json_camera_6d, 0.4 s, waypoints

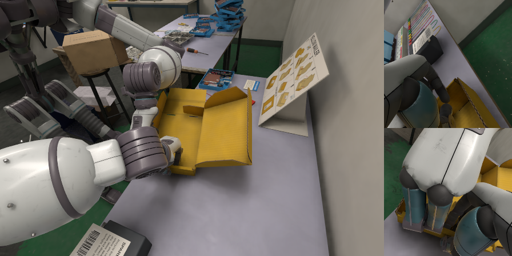R -75 132 572, 2 73 68, 33 -65 69, 6, tips 21 46 151, 31 70 153, 7 75 153. L -123 91 578, 31 66 68, 30 -75 59, 0, tips 24 -46 133, 27 -71 136, 9 -54 93. Base. Camera 533, -5 -72 -70
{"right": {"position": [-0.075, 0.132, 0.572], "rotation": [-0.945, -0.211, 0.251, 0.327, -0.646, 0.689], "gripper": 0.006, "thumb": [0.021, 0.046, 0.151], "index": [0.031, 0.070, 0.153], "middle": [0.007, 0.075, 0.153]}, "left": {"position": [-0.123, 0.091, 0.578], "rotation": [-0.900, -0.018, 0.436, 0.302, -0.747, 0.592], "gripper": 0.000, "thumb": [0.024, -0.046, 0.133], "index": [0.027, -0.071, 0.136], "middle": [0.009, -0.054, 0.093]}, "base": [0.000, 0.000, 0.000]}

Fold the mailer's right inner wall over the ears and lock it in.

{"right": {"position": [-0.073, 0.135, 0.573], "rotation": [-0.944, -0.213, 0.252, 0.330, -0.641, 0.693], "gripper": 0.000, "thumb": [0.022, 0.072, 0.140], "index": [0.029, 0.049, 0.144], "middle": [0.007, 0.065, 0.148]}, "left": {"position": [-0.121, 0.091, 0.581], "rotation": [-0.898, -0.022, 0.439, 0.301, -0.759, 0.578], "gripper": 0.000, "thumb": [0.024, -0.045, 0.133], "index": [0.027, -0.074, 0.137], "middle": [0.009, -0.054, 0.093]}, "base": [0.000, 0.000, 0.000]}
